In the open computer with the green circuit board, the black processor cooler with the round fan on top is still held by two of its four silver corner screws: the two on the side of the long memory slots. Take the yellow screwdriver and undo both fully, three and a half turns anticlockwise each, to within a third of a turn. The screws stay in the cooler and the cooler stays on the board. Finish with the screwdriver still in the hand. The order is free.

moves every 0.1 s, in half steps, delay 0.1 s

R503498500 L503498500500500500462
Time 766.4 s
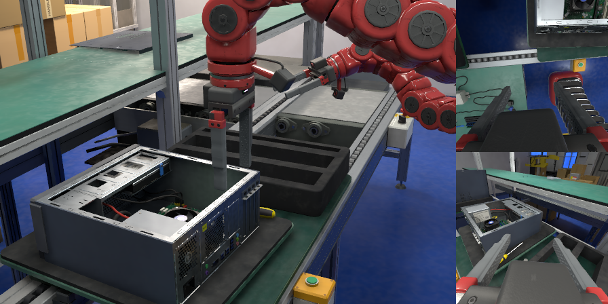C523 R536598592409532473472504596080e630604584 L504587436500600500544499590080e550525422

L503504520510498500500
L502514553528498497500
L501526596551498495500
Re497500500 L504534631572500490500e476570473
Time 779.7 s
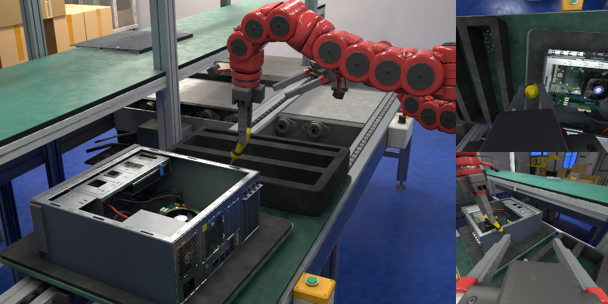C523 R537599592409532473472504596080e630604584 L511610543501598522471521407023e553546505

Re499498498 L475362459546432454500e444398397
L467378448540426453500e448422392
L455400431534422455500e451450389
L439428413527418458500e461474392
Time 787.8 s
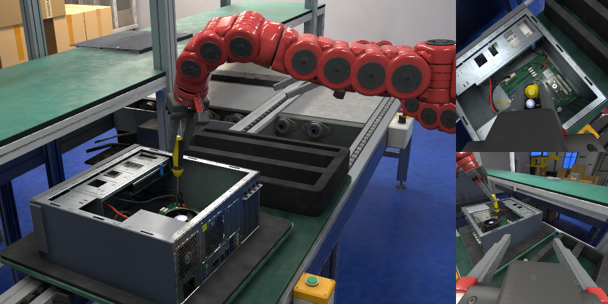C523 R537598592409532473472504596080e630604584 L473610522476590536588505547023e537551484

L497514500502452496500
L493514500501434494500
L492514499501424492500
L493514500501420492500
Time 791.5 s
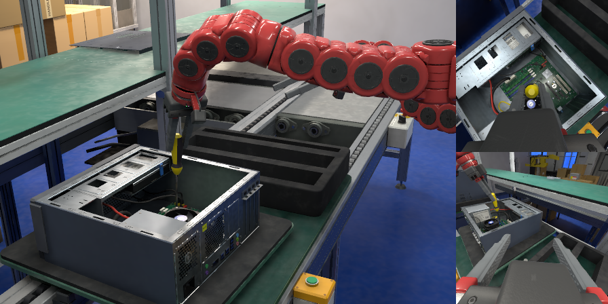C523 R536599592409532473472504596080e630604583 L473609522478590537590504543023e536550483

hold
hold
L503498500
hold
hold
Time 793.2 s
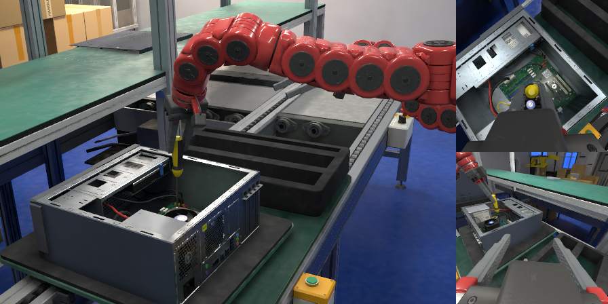C523 R537598592409532473472504596080e630604583 L473611522478590538590504544023e536552482

L499514498502458496500
L496514501501444494500
L493514500502434493500e529502550
L494514502501430494500e532496558
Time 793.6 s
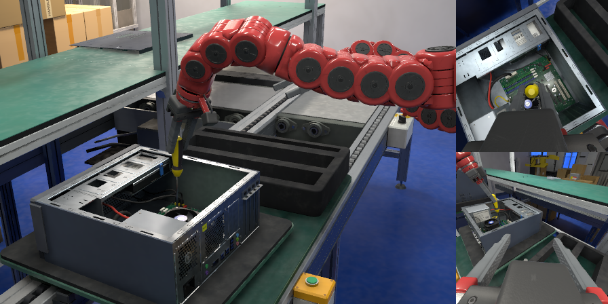C523 R537598592409532473472504596080e630604583 L472611522470590532575502566023e540555487

L496514501501428494500
L497514500501428494500
L499514498504428495500
L502514496503428498500
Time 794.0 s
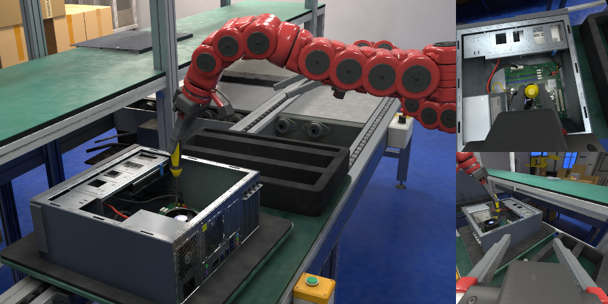C523 R537598592409532473472504596080e630604583 L472611523461590520545500589023e546554495

L504516495505426496500
L504516492506426498500
L505514494506428498500
L508514494506430501500
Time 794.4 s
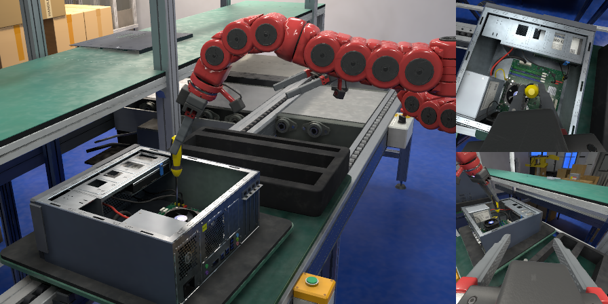C523 R537598592409532473472504596080e630604583 L472611522456590505507498600023e549552503

L506514495506438498500
L504512495504452499500
L502506496505470496500
L502500496503484498500
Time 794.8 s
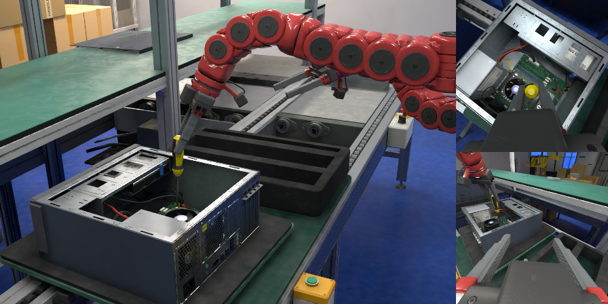C523 R537598592409532473472504596080e630604583 L473611522455589494479496598023e550550508

L501494494
L503488498501498502500
L505486496
hold
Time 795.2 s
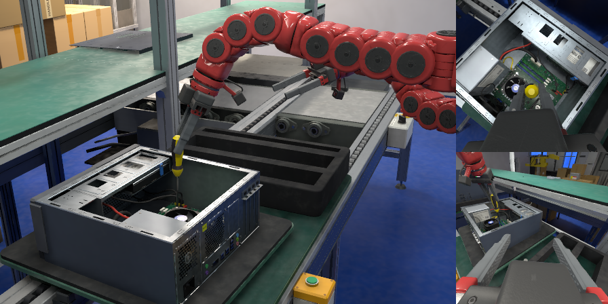C523 R536599592409532473472504596080e630604583 L473610522456589493476495597023e550550508

hold
L502496496
hold
hold
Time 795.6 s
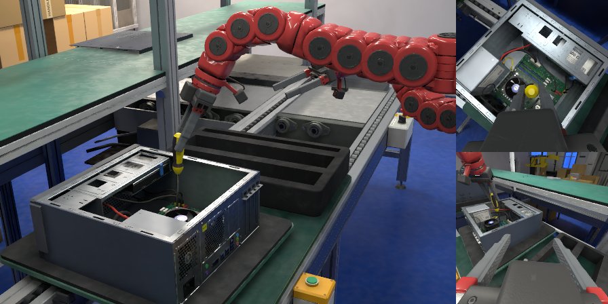C523 R536599592409532473472504596080e630604583 L473609522455589493476495597023e551550508

hold
hold
L502496496
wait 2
L502496496500518500500
L500496497497538500500
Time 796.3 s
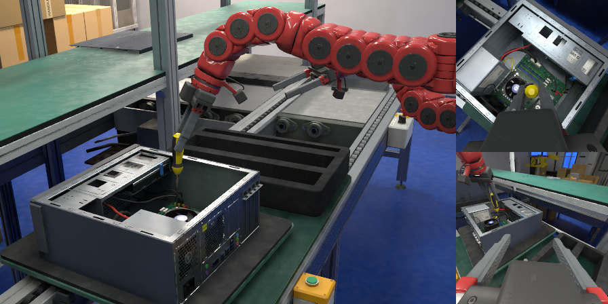C523 R536599592409532473472504596080e630604583 L473609522455589494477495597023e551550508

L497498500496570498500
L496500501492596496500e475506446
L494498502493612498500
L496496501496620501500
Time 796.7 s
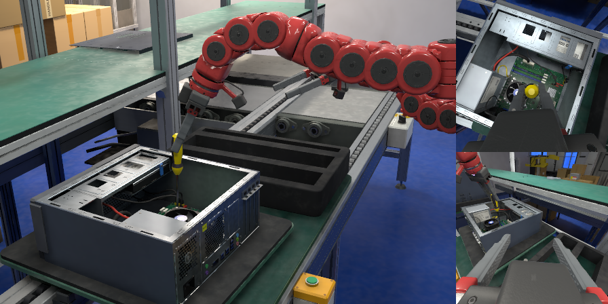C523 R537599592409532473472504596080e630604583 L472609522458590510521499598023e549553500

L504496499498622504500
L510496497498620507500
L512496496500604507500
L512496496499582506500
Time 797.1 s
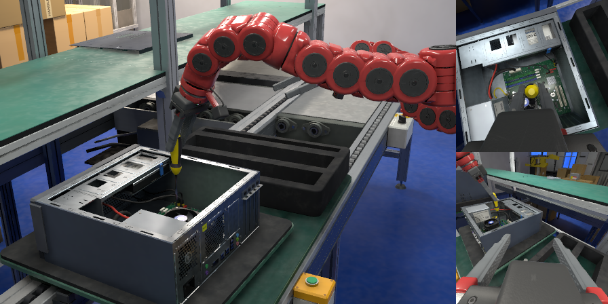C523 R536599592409532473472504596080e630604583 L472609522470590532576502565023e541555487

L506496498500552503500
hold
hold
hold
